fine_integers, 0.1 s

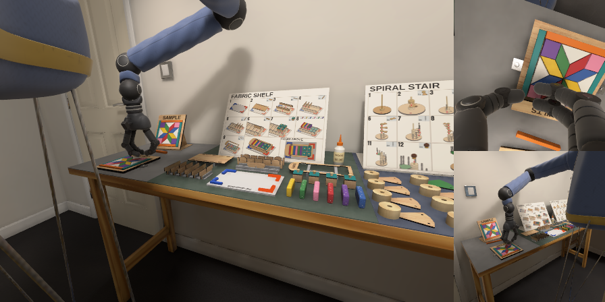R 585 -42 35, 3 -2 -100, 20 98 -1, 14, tips 0 -19 159, 15 17 160, -15 17 160. Camera -227 -426 254, 96 4 -26, 2 -100 -5
58466,-4232,3455,3085,30901,-182,1351,0,-1940,15913,1517,1656,16046,-1517,1666,16032

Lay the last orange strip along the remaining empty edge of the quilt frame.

63111,-5113,4132,-2842,30480,-907,1296,0,-1843,15921,1517,1697,16042,-1517,1707,16028
